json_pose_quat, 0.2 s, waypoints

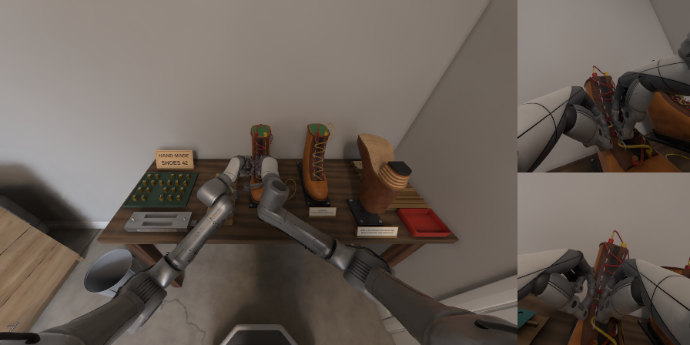R 713 -2 123, 65 27 -71, 76 -20 62, 0, tips 19 44 123, 19 59 124, 7 48 73, -11 44 65. L 719 22 122, 54 -64 -54, -66 6 -74, 0, tips 19 -44 122, 20 -57 123, 7 -47 77, -11 -44 68. Base. Head 0 42. Camera 139 0 616, 74 0 -67, 0 -100 0
{"right": {"position": [0.713, -0.002, 0.123], "rotation": [0.127, 0.687, 0.619, 0.360], "gripper": 0.000, "thumb": [0.019, 0.044, 0.123], "index": [0.019, 0.059, 0.124], "middle": [0.007, 0.048, 0.073], "ring": [-0.011, 0.044, 0.065]}, "left": {"position": [0.719, 0.022, 0.122], "rotation": [0.052, -0.491, 0.727, -0.476], "gripper": 0.000, "thumb": [0.019, -0.044, 0.122], "index": [0.020, -0.057, 0.123], "middle": [0.007, -0.047, 0.077], "ring": [-0.011, -0.044, 0.068]}, "base": [0.000, 0.000, 0.000], "head": [0.000, 0.732]}

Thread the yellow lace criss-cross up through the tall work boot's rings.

{"right": {"rotation": [0.128, 0.688, 0.618, 0.359], "thumb": [0.019, 0.045, 0.122], "index": [0.019, 0.058, 0.123], "middle": [0.007, 0.048, 0.074], "ring": [-0.011, 0.044, 0.067]}, "left": {"position": [0.720, 0.023, 0.121], "rotation": [0.047, -0.494, 0.729, -0.472], "thumb": [0.020, -0.050, 0.120], "index": [0.021, -0.051, 0.121], "middle": [0.007, -0.047, 0.075], "ring": [-0.011, -0.044, 0.066]}, "base": [0.000, 0.000, 0.001]}
